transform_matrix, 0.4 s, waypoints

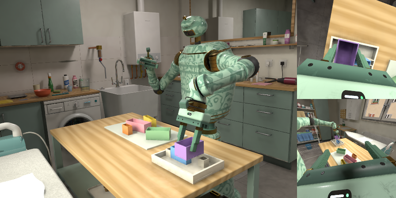R 374 -85 350, 30 95 -7, 92 -27 30, 110. L 468 677 105, 35 12 -93, 34 -94 1, 56. Base. Camera 796 1390 425, -27 -94 -19, -96 28 -5
right matrix: -0.264 0.916 0.301 0.374 0.154 -0.268 0.951 -0.085 0.952 0.298 -0.070 0.350; gripper: 0.110
left matrix: 0.870 0.344 0.353 0.468 0.321 -0.939 0.124 0.677 0.374 0.005 -0.927 0.105; gripper: 0.056
base: 0.000 0.000 0.000

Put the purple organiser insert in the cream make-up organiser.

right matrix: -0.265 0.916 0.301 0.374 0.154 -0.268 0.951 -0.085 0.952 0.298 -0.070 0.350
left matrix: 0.868 0.353 0.350 0.469 0.327 -0.936 0.132 0.677 0.374 -0.001 -0.927 0.093; gripper: 0.045
